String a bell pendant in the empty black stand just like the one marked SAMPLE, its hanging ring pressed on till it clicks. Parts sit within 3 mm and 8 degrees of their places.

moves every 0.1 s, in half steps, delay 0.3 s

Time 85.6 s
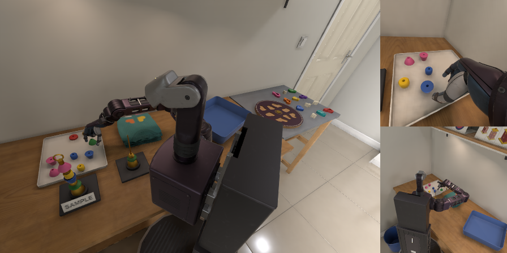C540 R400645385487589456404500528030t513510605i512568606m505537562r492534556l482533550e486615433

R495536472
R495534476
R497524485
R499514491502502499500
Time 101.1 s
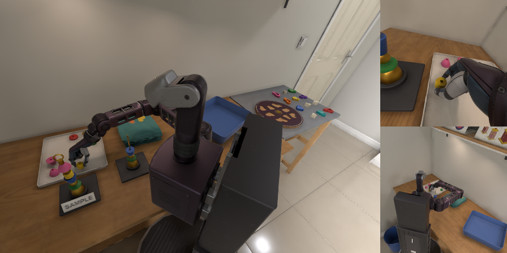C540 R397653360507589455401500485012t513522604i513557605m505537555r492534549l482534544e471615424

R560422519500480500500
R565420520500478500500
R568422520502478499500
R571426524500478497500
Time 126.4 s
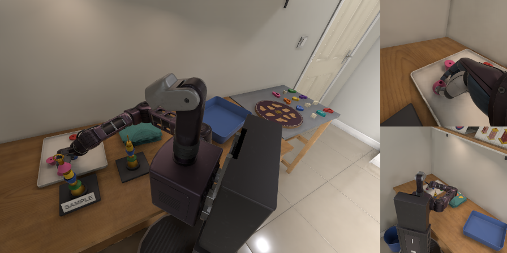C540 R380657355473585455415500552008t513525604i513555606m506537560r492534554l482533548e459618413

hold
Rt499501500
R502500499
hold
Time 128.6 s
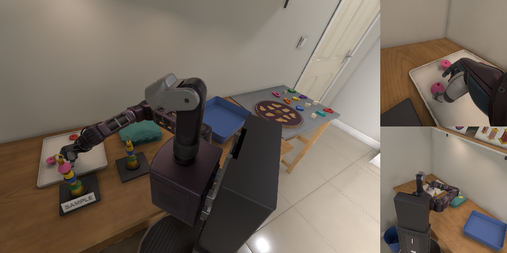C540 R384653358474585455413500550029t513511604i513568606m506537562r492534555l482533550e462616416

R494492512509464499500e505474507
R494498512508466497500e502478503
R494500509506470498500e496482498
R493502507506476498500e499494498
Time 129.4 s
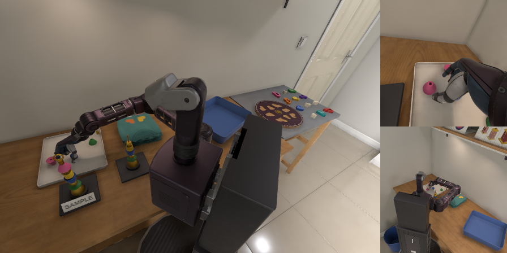C540 R382651363497590457400500507030t513510604i513568606m506537562r492534555l482533550e463608418

hold
Rt500499500i500501500
Rt500495501i500506501
Rt500488501i500514500
Rt500483499i500517498
Rt500484498i500514497
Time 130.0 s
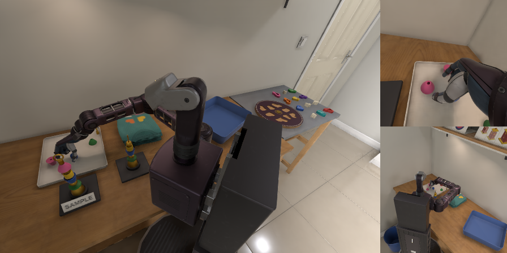C540 R382651363498591458400500503030t513510604i513568606m506537562r492534555l482533550e463608418

Rt500490498i500508498
hold
hold
hold
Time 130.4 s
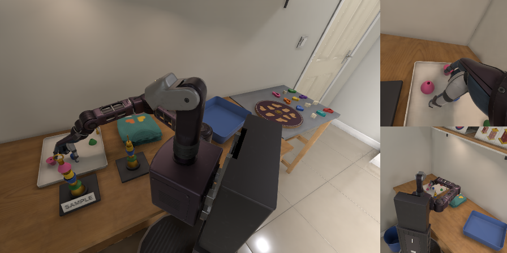C540 R382651363498591458400500503054t513494604i513585605m506537562r492534555l482533550e463608418

Rt500508501i500490499
Rt500511497i500483491
Rt500512494i500484488
Rt500512488i500490489
Rt500509490i500497495
Rt500505493i500499498
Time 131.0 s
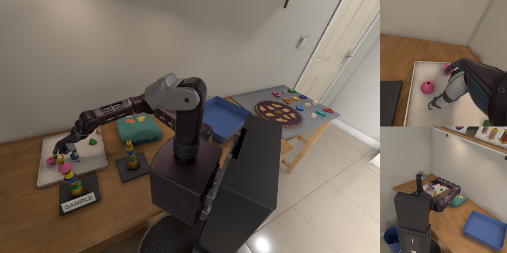C540 R382652363498591458400500503049t513496604i513578603m506537562r492534555l482533550e463608418

Rt500501499
Ri500499499m500500499r500500499l500500499
Rt500501499m500500501r499500500l500500501
Rt500501499m500500499r500500499l500500499
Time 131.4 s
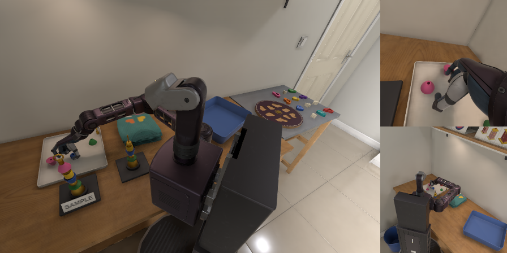C540 R382652363498591458400500503031t513509592i513569592m506537562r492534555l482533550e463608418

Rt500502498i500501500m500500501r500500501l500500501
Rt500501499i500501500
hold
R500506490500496500500
R501520477500490500500
R500534468502488499500
R501542463502488499500
R501540467500490500500
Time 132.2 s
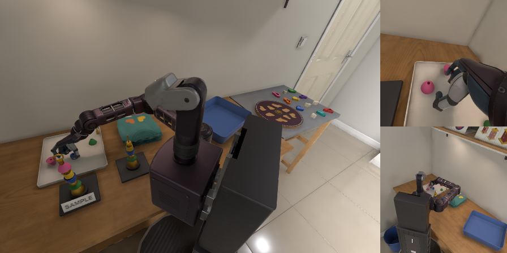C540 R382652363499591458400500502030t513510591i513569591m506537563r492534556l482533550e463609418

R501528477
R502516486
R503506493
hold
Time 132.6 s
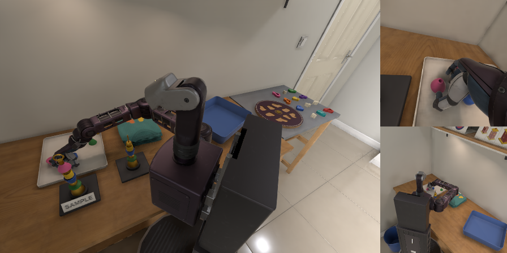C540 R382660356503591458400500494030t513510591i513569591m506537563r492534556l482533550e460614414

hold
hold
R500502497
R502504496
R502506496
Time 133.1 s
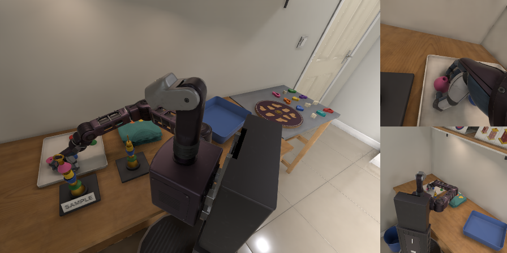C540 R382662355503591458400500494030t513510591i513569591m506537563r492534556l482533550e459615414

R502506496
R500498497
R500498497t499499500
hold
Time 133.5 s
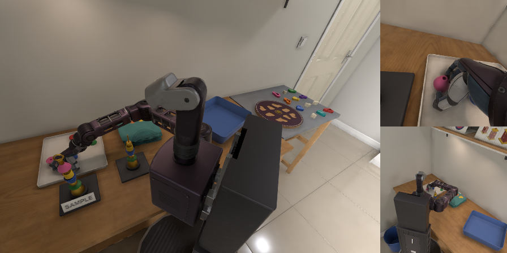C540 R382663355503591458400500494030t513511591i513569591m506537563r492534556l482533550e459615414

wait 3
Rt500503500i500495501
Rt501505500
hold
Rt501504500i501495500
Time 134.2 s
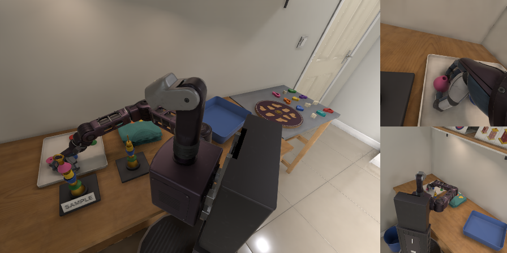C540 R382663355503591458400500494030t513510591i513569591m506537563r492534556l482533550e459615414

Ri501495500
Rt500502500i501495500
Rt500502500i500495500
Rt500499500i500499500
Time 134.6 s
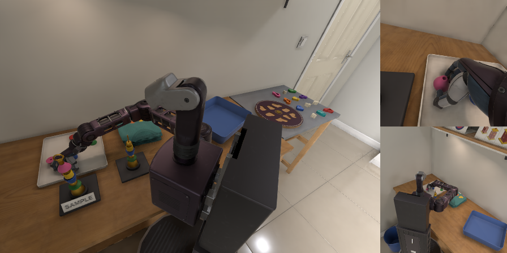C540 R382663355503591458400500494023t513515591i513564592m506537563r492534556l482533550e459615414

R500502497t500501499i500497498m500500499r500500499l500500499
Rt500502499i501496498m500500497r500500497l500500498
R502502499t500505499i501495499
R502502499i501495499m500500497l501500498
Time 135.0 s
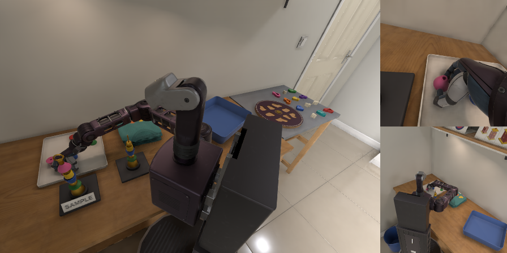C540 R382663355503591458400500494020t514515591i514559592m506537563r492534556l482533550e459615414

Rt499503499m500500497r500500498l501500498
Rt499503499r500500498
Rm500500497r500500498l500500498
hold
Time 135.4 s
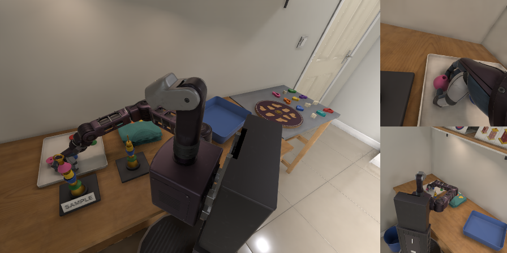C540 R382663355503591458400500493019t514516591i514559592m506537560r492534553l482533548e459616414

hold
R500500497m500500499r500501498l500501499
R500496497
R500490497
R500486497
R500488497
R500490497
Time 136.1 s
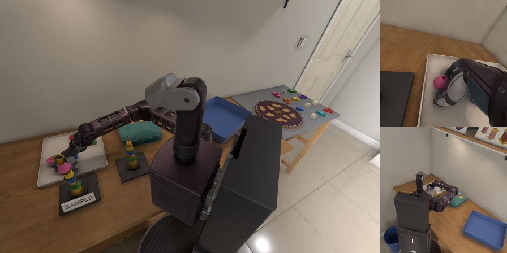C540 R382663355503591458400500493019t514516591i514559592m506537555r492534550l482534545e459615414

R500492497
hold
hold
hold
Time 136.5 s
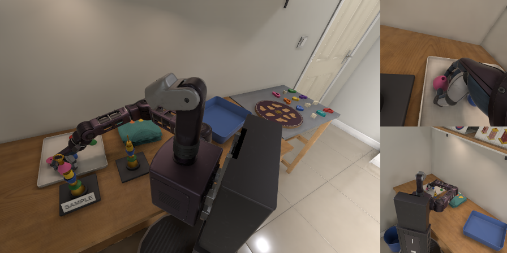C540 R382661355503591458400500494019t514517591i514559592m506537555r492534549l482534545e459614414

R500496500
R500492500
R500488497
R502488496
R500488497
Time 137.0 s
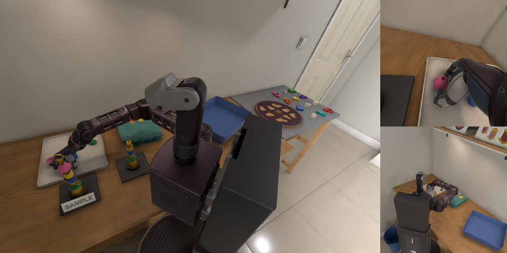C540 R382660355503591458400500493019t514517591i514559592m506537555r492534549l482534545e459614414

R500490497
hold
hold
hold
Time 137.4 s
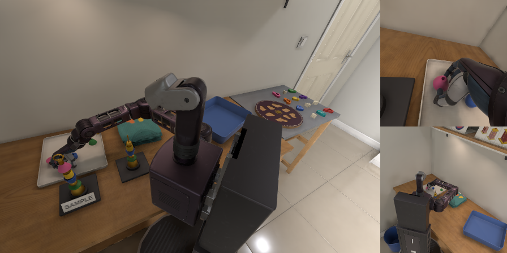C540 R382657355503591458400500494019t514517591i514559592m506537555r492534549l482534545e459613414

R502492499
R503482498
R511468502
R522458507502498499500
R539448514500494500500
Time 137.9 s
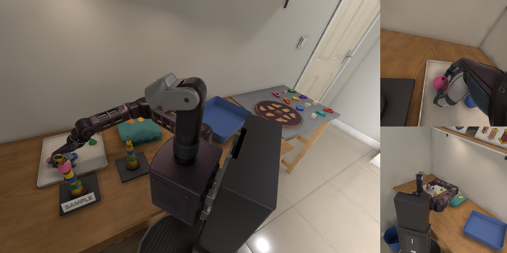C540 R382656355503591458400500494019t514517591i514559592m506537555r492534549l482534545e459612414

R557444518500488500500
R569442525500482500500
R576442527500478500500
R580442530502476499500e559468542
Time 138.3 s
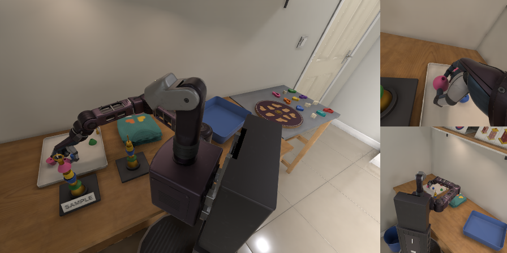C540 R388647357504591458400500491019t514517591i514559592m506537555r492534549l482534545e463608418

R581442528500476497500
R581444528499476498500t500504498i501494498r499501499l500501499
R582444530499476498500
R584446529502476499500
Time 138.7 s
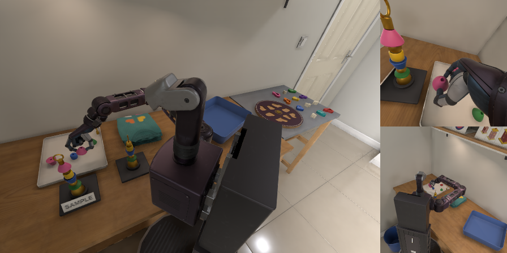C540 R404635363510591460403500476018t514517591i514559592m506537555r492534549l482534545e474602427

R583446527502476499500
R582448526499476498500
R583448524499476498500
R575456520500480497500
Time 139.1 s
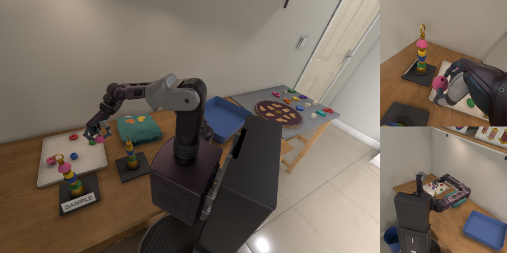C540 R422624370516591462408500461018t514517591i515559592m506537555r491535548l482535544e487599434

R562464512500484497500
R546478499499490498500
R530490491e522492504
R516498491t500503499
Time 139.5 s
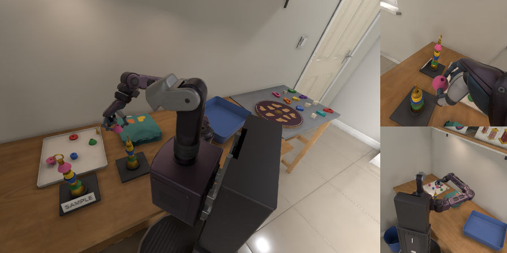C540 R439614375522591465415500448018t514517591i515559592m506537555r491535548l482535544e499598437

Rt500502499i500495499r500500501l501499501
Rm500500501
Rr500500502
R500500497502498499500l500500501
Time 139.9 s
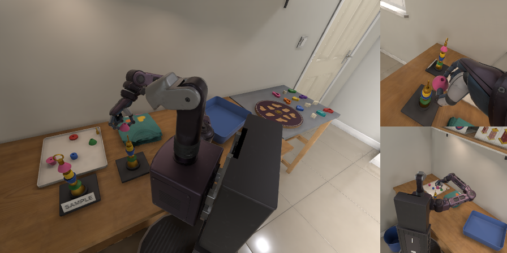C540 R444612374523591465417500445018t514517591i515559592m506537555r491535548l482535544e504596438

R504500495
R506500491503500498500
R506498488502500496500
R505498487504500495500
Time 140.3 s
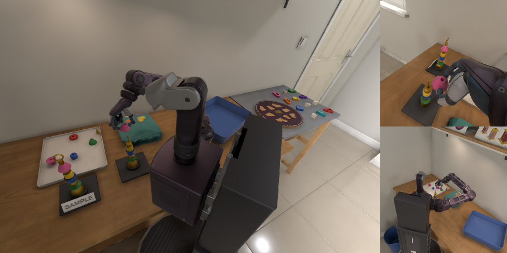C540 R444612374524591466417501444018t514517591i514559593m506537556r491535550l482534546e504596438

R506500488504500495500
R506500488
R506500488502500496500
R506500488504500495500
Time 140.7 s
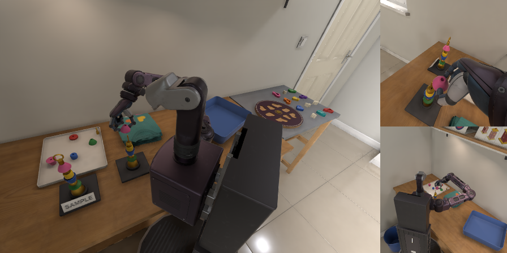C540 R446612372527591467417504444018t514517591i514559593m506537556r491535551l482534546e503595438

R506500488504500495500
R506500488502500496500
R505500489502500496500
R505502489502500496500
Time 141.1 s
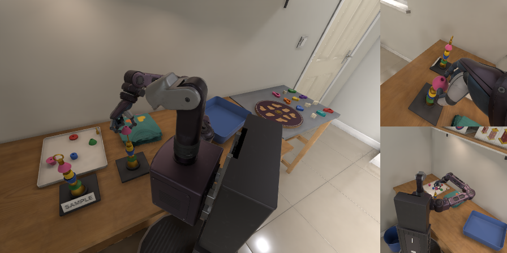C540 R447612370529591469417508445018t514517591i514559593m506537556r491535551l482534546e501594437

R504506492505500497500
R501510494505500497500
R499510496502500496500
R499512498502500496500
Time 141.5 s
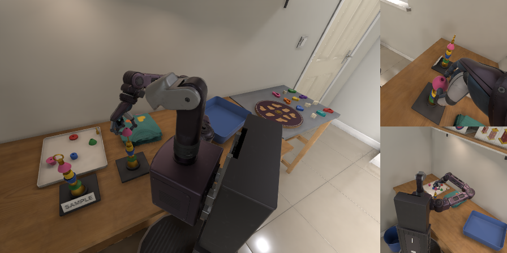C540 R448613368532590471417511445018t514517591i514559593m506537556r491535551l482534546e500593437

R499510498504500495500
R500510497
hold
R500502497502500499500
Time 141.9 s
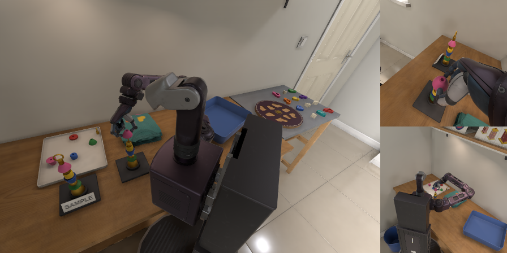C540 R448615368535590473418515445018t514517591i514559593m506537556r491535551l482534546e499593437

hold
hold
R499510498t498502499i501495498m500500501
R500520497
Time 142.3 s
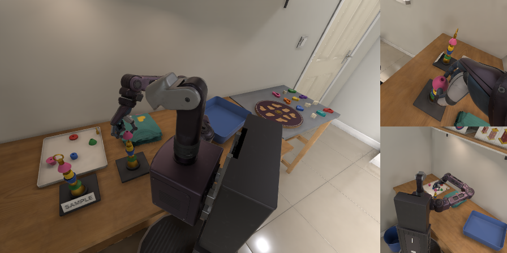C540 R448616368536590474418517445018t514517591i514559593m506537556r491535551l482534546e498594436

R500528497
R499530498
R499524498
R500516497
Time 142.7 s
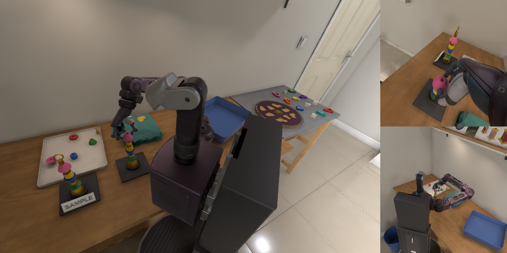C540 R448619368536590474418517445018t513517591i514559593m506537557r491535551l482534546e498594436

hold
hold
hold
hold
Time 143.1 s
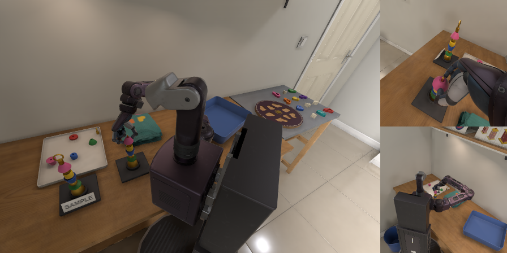C540 R448623368536590474418517445018t513517591i514559592m506537557r491535551l482534546e498597437

Rt500501499i500496499
Ri500499500
Rt500499500i500501500
Rt499497500i500504500
Rt499494500i500506500
Rt499493500i499509499m500500502r500500502l500500501
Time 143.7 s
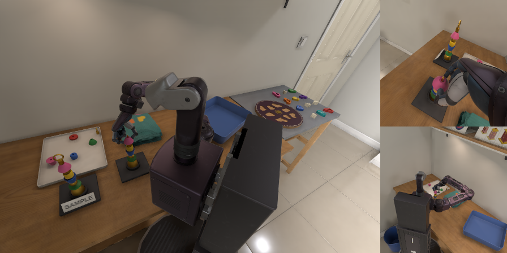C540 R448623368536590474418517445018t513517591i514559592m506537557r491535551l482534546e498597437

Rt500497499i499506499m500500504r500499503
Ri499503499l500500501
R499500498m500500503r500499503l500500501
Ri500499500r500500502l500500501
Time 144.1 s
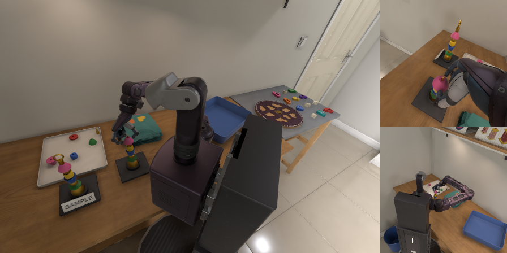C540 R448624368536590474418517445026t512512591i514565592m506537557r491535551l482534546e498597437

R500498500l500500501
R493494507r500500501l500500501
R487490519
R477490536500504500500l501499502
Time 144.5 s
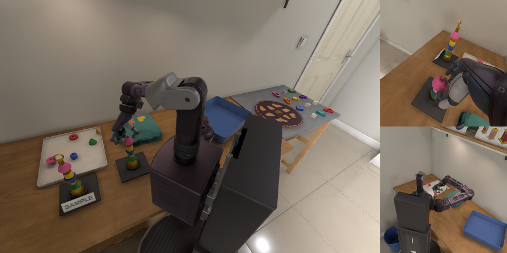C540 R448624368536590474418517445028t512512590i513567591m506537562r491534555l481534548e498597437

R469492554501512502500e522488504
R468502562505526504500e532482504
R471510562508538504500e535490505
R472518561510546503500e536500506
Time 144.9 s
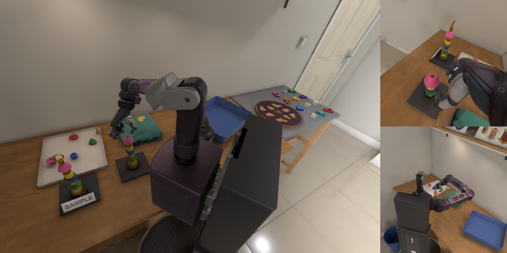C540 R444622374536589473417517447028t512512590i513567591m506537562r491534555l482534549e499597437

R472524561510548503500
R475526559511548505500
R474528557511550505500
R469528554511550505500
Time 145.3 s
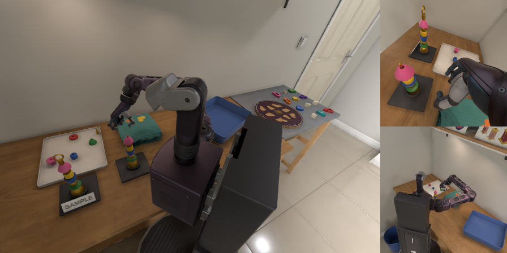C540 R438625388525592469405517474028t512512590i513567591m506537562r491534556l482533550e506595438

R464528550510550503500
R459530546510550503500
R457530543511550505500
R453530538511548505500
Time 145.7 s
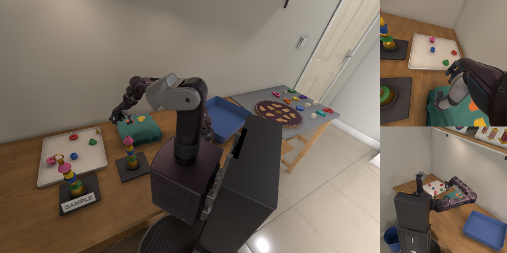C540 R431631400512594469402515510028t512512590i513567591m506537562r491534556l482533550e510597439

R450530533511548505500
R445530529511550505500e449496490
R441528524511550505500
R441528520511550505500
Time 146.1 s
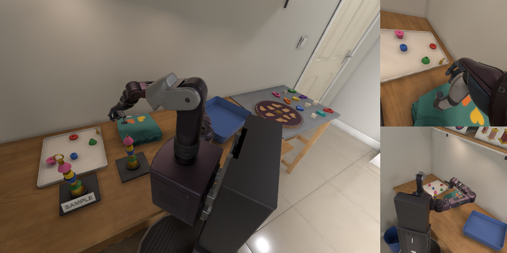C540 R422637410499596473411511545028t512512590i513567591m506537562r491534556l482533550e506598439

R441530517511548505500e429492476
R443528516510544503500e430476471
R449526514508536504500e435470467
R459526507507524503500e449484472
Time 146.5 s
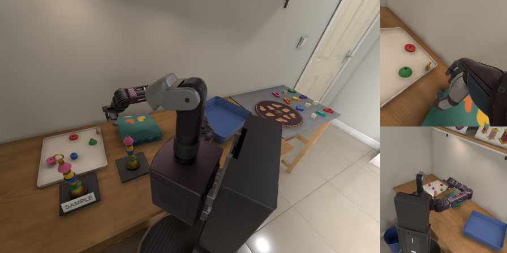C540 R409644417488598482433505574028t512512590i513567591m506537562r491534556l482533550e495598436

R467524501504514502500e461498479
R482516498503508500500
hold
hold
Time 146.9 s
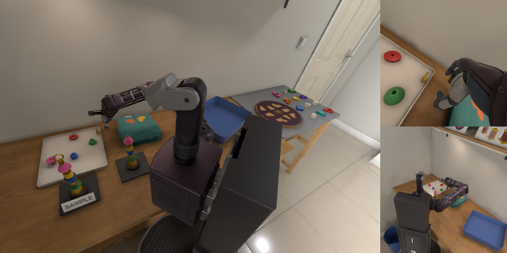C540 R399650420483598490451501587028t512512590i513567591m506537562r491534556l482533550e481594430

R500498497
R498500497t501503500i500497500
R493506493t500502500
R485514489
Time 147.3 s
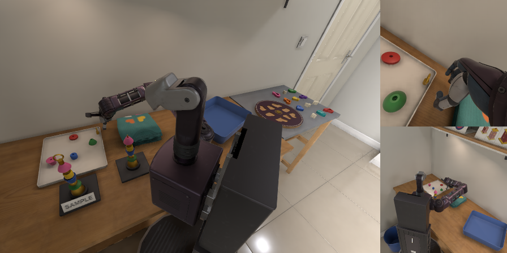C540 R397651420483598491453500588028t512512590i513567591m506537562r491534556l482533550e478594428

R475526486t500501500
R470534482t501503500i501496499m500500498r500500498l500500499
R476536483t501500500i500498500m500500501r501500500l500499500
R485532489t501503500i501496499m500500499r500500499l500500499
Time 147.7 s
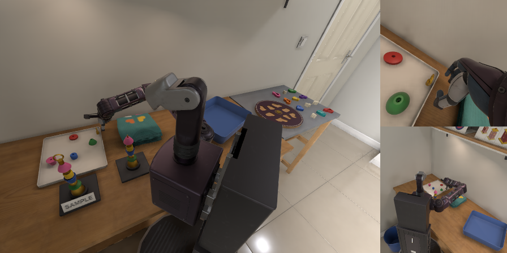C540 R395653419483598491453500588024t513514590i513564592m506537562r491534556l482533550e476595427

R491522494t500500501i499502500m500500501r500500501l500500501
R498514497t500500501i500502500
Rt500499500
R500500497
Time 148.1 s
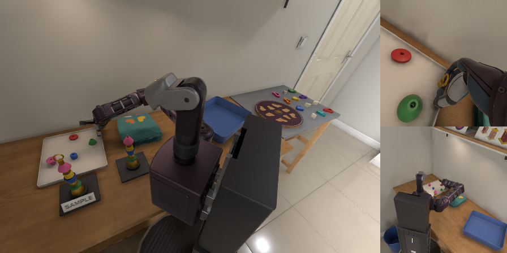C540 R390661416483598491453500588021t514516590i514561591m506537561r492534555l482533549e470600424

hold
hold
Rt500505500i500495501
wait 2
Rt501503500i501495500
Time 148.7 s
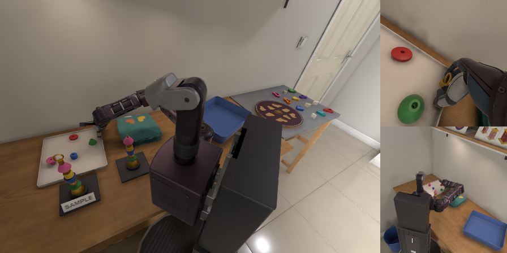C540 R390662416483598491453500588022t514515591i514563591m506537562r492534556l482533550e470601424

Ri501494500
hold
Rt500502500i500494500
Rt500503500i500494500
